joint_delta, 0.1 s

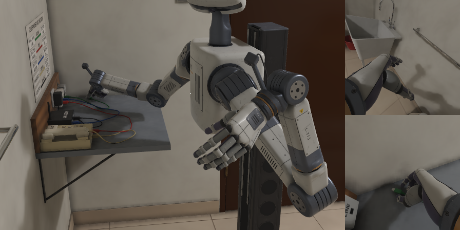R joints 21 45 20 59 -16 -68 117, 466 -836 802, 51 -45 -73, -67 -74 0, 14, tips 15 26 124, 15 68 125, 7 43 74, -10 40 66, -21 39 60. L joints -30 40 105 137 87 -101 75, 242 501 1098, 72 -39 -57, -43 -90 8, 96, tips 15 12 123, 21 -106 124, 4 -106 125, -13 -107 122, -28 -104 102. Torso joints 616. Base. Camera 487 1360 1499, -19 -92 -35, -98 20 -2

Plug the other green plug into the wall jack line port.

R523499487457489527509496t500502500i500498500m500500500r500500499l500500500 B500500500
